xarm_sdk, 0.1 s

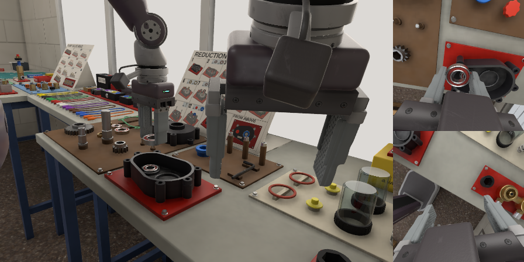R 309 -431 1057, 23 19 -95, 65 -76 0, 94. L 425 -64 968, 1 1 -100, 1 -100 -1, 46. Base. Camera 82 -561 1168, 66 69 -30, 73 -69 3
right.set_servo_cartesian([308.5, -431.0, 1056.9, 179.8, -17.4, 40.7])
right.set_gripper_position(850)
left.set_servo_cartesian([425.0, -64.2, 967.6, -179.4, -0.5, 0.6])
left.set_gripper_position(414)
base.move(0.0, 0.0, 0.0)

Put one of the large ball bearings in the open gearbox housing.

left.set_servo_cartesian([409.0, -113.4, 970.1, -179.9, -0.3, 0.6])
left.set_gripper_position(325)
base.move(0.0, 0.2, 0.0)
